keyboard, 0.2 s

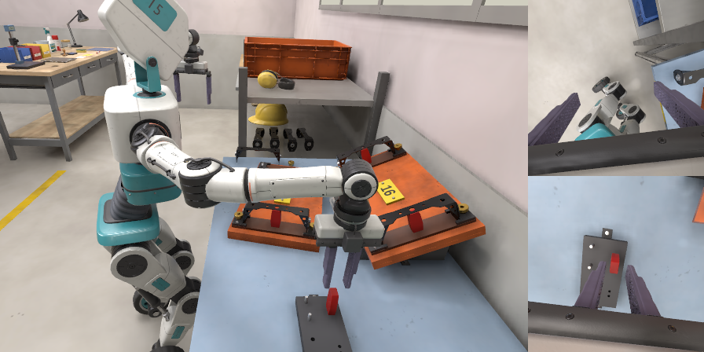R 183 533 512, 0 100 1, 100 0 4, 35. L -299 388 1420, 0 100 0, 99 0 -14, 128. Base. Camera 1497, 2 47 88, 100 -4 0

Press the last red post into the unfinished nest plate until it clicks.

R> f1 s1
